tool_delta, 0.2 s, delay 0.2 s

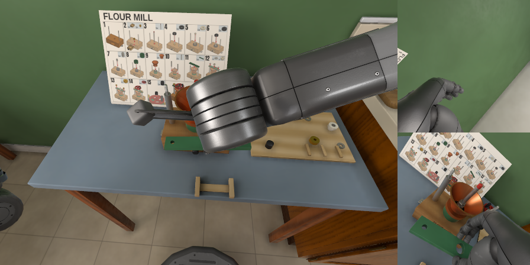R 18 336 242, 0 100 0, 6 0 100, 26, tips 15 24 124, 24 65 126, 7 66 125, -10 43 56, -22 42 51. L -423 170 203, 0 -100 0, 20 0 -98, 96, tips 15 11 123, 21 -104 125, 4 -105 125, -12 -105 122, -28 -103 103. Base. Head 4 45. Camera 1292, 0 79 62, 100 1 0

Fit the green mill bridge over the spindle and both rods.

R518549444499500501485t503525492i498485496m499489496r500500500l501499501 L500500500t500500500i500500500m500499500l500500501 B500500500
